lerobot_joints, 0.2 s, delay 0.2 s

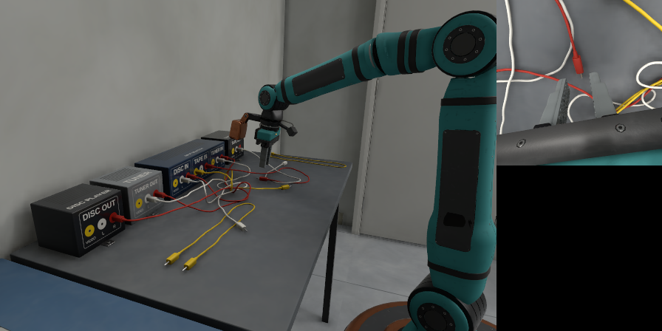R joints 33 0 110 4 63 -27, 580 -317 867, 13 -2 -99, 12 99 0, 28. Camera 361 769 1198, 24 -93 -29, -97 -25 1
{"j1.pos": 32.6, "j2.pos": 0.2, "j3.pos": 109.6, "j4.pos": 3.6, "j5.pos": 63.2, "j6.pos": -26.9, "grip.pos": 25}

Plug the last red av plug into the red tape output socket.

{"j1.pos": 32.7, "j2.pos": 0.6, "j3.pos": 111.8, "j4.pos": 3.7, "j5.pos": 60.0, "j6.pos": -27.3, "grip.pos": 20}
